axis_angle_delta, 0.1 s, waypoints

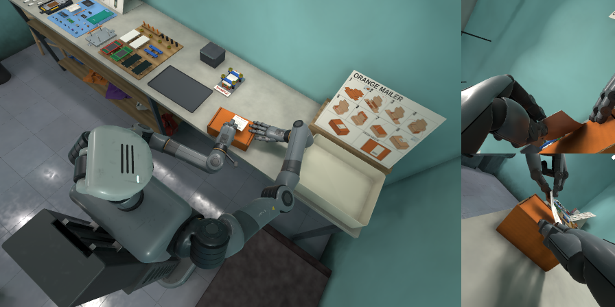R 662 -138 828, 6 28 -96, -14 95 27, 30, tips 58 103 74, 33 144 95, 6 155 99, -22 144 97. L 572 10 923, 82 25 -52, -50 -15 -86, 0, tips 17 -40 123, 24 -51 125, 6 -52 124, -14 -42 56. Base. Camera 56 -239 1775, 41 19 -89, 58 -81 10

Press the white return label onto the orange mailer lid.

right position: 0.0 0.1 -0.8; rotation: -0.99 -0.02 0.10 2.7; gripper: 1.5; thumb: 0.0 0.0 0.0; index: -0.1 -0.7 0.8; middle: 0.0 -0.8 0.8; ring: 0.0 -0.1 0.2
left position: 0.3 0.0 0.1; rotation: 0.12 -0.80 -0.58 0.1; thumb: 0.2 -0.8 -0.3; index: 0.0 0.5 -0.2; middle: 0.0 0.4 -0.2; ring: 0.0 0.1 0.1
base: 0.0 0.0 0.0
